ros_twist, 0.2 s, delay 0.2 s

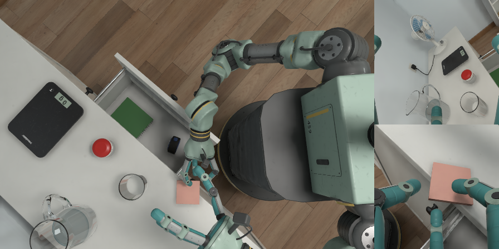R 414 83 270, 10 84 -54, 92 -28 -27, 47, tips 0 -32 147, 27 15 147, -28 16 147. L 470 105 607, 73 -67 -15, -68 -69 -26, 142, tips 0 82 147, 71 -41 147, -71 -41 147. Camera 430 21 1182, 1 -12 -99, -100 7 -1

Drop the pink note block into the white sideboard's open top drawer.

right_twist: {linear: {x: 0.000, y: 0.001, z: -0.019}, angular: {x: 0.05, y: 0.16, z: -0.11}}
right_gripper: {position: 0.047}
right_thumb: {thumb_x: 0.000, thumb_y: 0.000, thumb_z: 0.000}
right_index: {index_x: 0.000, index_y: 0.000, index_z: 0.000}
right_middle: {middle_x: 0.000, middle_y: 0.000, middle_z: 0.000}
left_twist: {linear: {x: 0.000, y: 0.000, z: 0.000}, angular: {x: 0.00, y: 0.00, z: 0.00}}
left_gripper: {position: 0.142}
left_thumb: {thumb_x: 0.000, thumb_y: 0.000, thumb_z: 0.000}
left_index: {index_x: 0.000, index_y: 0.000, index_z: 0.000}
left_middle: {middle_x: 0.000, middle_y: 0.000, middle_z: 0.000}
